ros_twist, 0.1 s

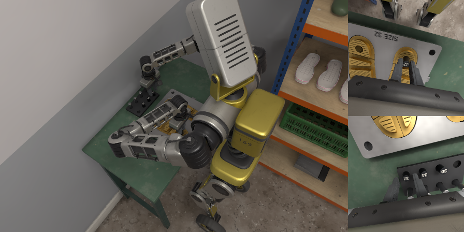R 528 -122 50, 0 0 -100, 3 100 0, 34. L 253 17 72, 0 0 -100, 3 100 0, 17. Base. Camera -154 539 1169, 36 -43 -83, -83 -55 -8

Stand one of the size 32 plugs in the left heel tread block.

right_twist: {linear: {x: -0.009, y: -0.001, z: -0.024}, angular: {x: 0.00, y: 0.00, z: 0.00}}
right_gripper: {position: 0.027}
left_twist: {linear: {x: 0.002, y: -0.006, z: -0.044}, angular: {x: 0.00, y: 0.00, z: 0.00}}
left_gripper: {position: 0.012}
cmd_vel: {linear: {x: 0.000, y: 0.000}, angular: {z: 0.00}}
